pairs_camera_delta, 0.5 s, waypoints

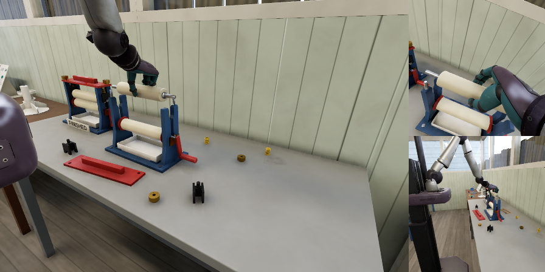R -216 -159 735, -20 67 71, 51 -55 66, 37, tips 15 20 124, 24 72 125, 7 73 125, -10 42 56, -22 42 51. Base. Camera 397, 2 -92 -40

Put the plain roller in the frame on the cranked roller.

position x=-2 y=+24 z=+7 rotation rx=+0.1 ry=+0.3 rz=-0.1 grip=-15 thumb thumb_x=+3 thumb_y=+30 thumb_z=-9 index index_x=-2 index_y=-16 index_z=-4 middle middle_x=-1 middle_y=-15 middle_z=-5 ring ring_x=+0 ring_y=+0 ring_z=+1 little little_x=+1 little_y=+0 little_z=+1 | base forward=+0 left=+0 turn_left=+0.0
